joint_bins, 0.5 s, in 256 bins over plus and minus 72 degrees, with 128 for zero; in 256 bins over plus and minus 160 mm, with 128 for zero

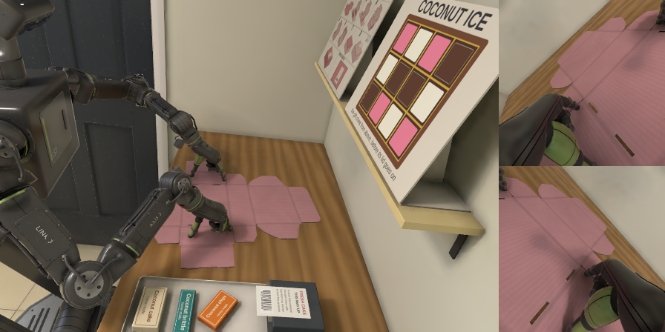R joints 38 25 -46 108 23 -84 39, 501 -86 12, 1 1 -100, 98 21 1, 73, tips 15 -14 122, 15 105 124, 7 44 75, -10 40 66, -22 39 60. L joints 63 56 -79 111 43 -58 52, 500 210 13, 1 0 -100, -98 21 -1, 75, tips 15 15 122, 16 -105 124, 6 -43 75, -10 -40 66, -21 -39 60. Torso joints 409. Base. Camera 445 -849 706, 16 84 -51, 99 -13 10

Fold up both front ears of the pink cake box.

128 128 128 128 128 128 128 193 128 124 126 128 128 128 128 128 128 128 128 128 128 128 128 128 128 128 128 128 128 128 150 127 125 129 127 134 129 128 128 128 128 128 128 128 128 128 128 128 128 128
